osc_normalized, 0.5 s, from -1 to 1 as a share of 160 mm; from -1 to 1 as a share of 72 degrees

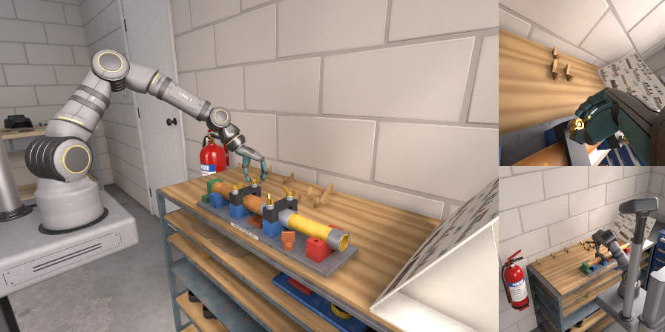R 534 -152 132, 0 1 -100, 58 -81 -1, 24, tips 7 20 104, 18 55 105, 5 58 106. Base. Camera -6 -749 411, 63 72 -28, 75 -66 -4

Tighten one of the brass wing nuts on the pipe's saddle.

[0.003, 0.002, 0.004, -0.003, -0.005, -0.108, 0.92, -0.014, 0.027, -0.010, 0.000, -0.026, -0.009, -0.001, 0.005, -0.003, 0.000, 0.000, 0.000]
